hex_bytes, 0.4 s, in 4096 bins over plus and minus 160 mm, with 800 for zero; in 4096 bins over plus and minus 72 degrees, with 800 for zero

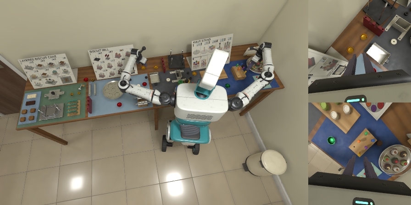R 862 1213 968, -1 100 0, 71 1 70, 32. L -113 1211 1015, 21 93 31, 83 0 -56, 26. Base. Camera 2175, -1 89 45, 100 2 0

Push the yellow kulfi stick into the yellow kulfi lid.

7E08258A38037FA801BF5800800800800800800CCE800800800
